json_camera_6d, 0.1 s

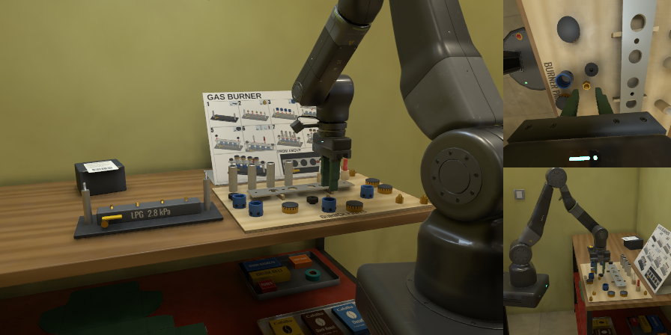R 191 40 936, 1 97 24, -28 -23 93, 31. Base. Camera 325, -1 -97 -24
{"arm": {"position": [0.191, 0.040, 0.936], "rotation": [-0.961, 0.074, -0.267, -0.277, -0.227, 0.934], "gripper": 0.031}, "base": [0.000, 0.000, 0.000]}

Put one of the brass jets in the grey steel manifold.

{"arm": {"position": [0.189, 0.040, 0.935], "rotation": [-0.943, 0.087, -0.320, -0.332, -0.221, 0.917], "gripper": 0.031}, "base": [0.000, 0.000, 0.000]}
